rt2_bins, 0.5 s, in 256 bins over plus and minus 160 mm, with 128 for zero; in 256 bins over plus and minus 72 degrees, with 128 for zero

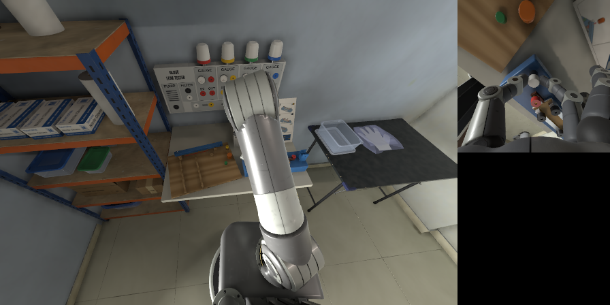R 575 53 939, 1 -1 -100, 84 -55 1, 17, tips 0 -21 176, 30 110 168, 0 19 178, -30 111 167. Base. Camera 15 158 1682, 61 1 -79, 2 -100 0

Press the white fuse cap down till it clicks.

0 128 128 131 128 128 128 223 128 124 129 128 128 128 128 132 129 128 128 128 128 128 128
